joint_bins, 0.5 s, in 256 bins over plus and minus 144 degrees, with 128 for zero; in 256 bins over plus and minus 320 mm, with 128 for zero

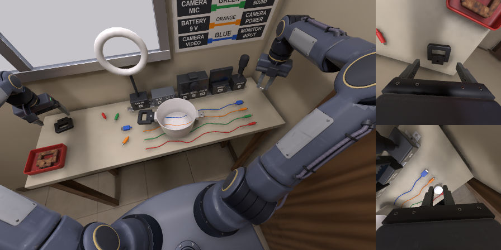R joints 53 17 31 79 -28 79 -158, 410 -488 954, 0 0 -100, -67 -75 0, 23. L joints 22 39 15 67 -31 62 -170, 601 379 872, 20 2 -98, -19 98 -2, 94. Torso joints 408. Camera 38 -23 1409, 52 -19 -83, -33 -94 0

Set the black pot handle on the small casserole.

128 128 128 128 128 128 128 0 128 127 126 132 129 125 128 195 128
